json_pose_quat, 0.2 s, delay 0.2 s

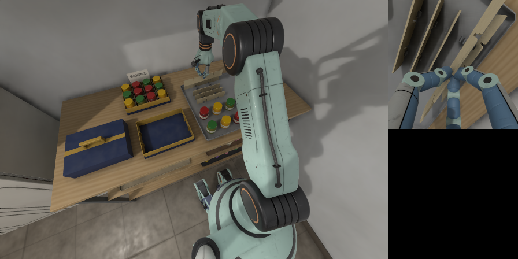R 598 -107 933, 0 0 -100, 100 -2 0, 0, tips 0 -10 146, 6 4 146, -6 4 146. Base. Camera 37 185 1433, 44 -19 -88, -39 -92 0
{"arm": {"position": [0.598, -0.107, 0.933], "rotation": [0.000, -0.713, -0.701, 0.002], "gripper": 0.000, "thumb": [0.000, -0.010, 0.146], "index": [0.006, 0.004, 0.146], "middle": [-0.006, 0.004, 0.146]}, "base": [0.000, 0.000, 0.000]}

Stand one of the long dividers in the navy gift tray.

{"arm": {"position": [0.552, -0.027, 0.946], "rotation": [0.007, -0.713, -0.701, 0.005], "gripper": 0.001, "thumb": [0.000, 0.002, 0.140], "index": [-0.009, -0.006, 0.135], "middle": [0.008, -0.004, 0.136]}}
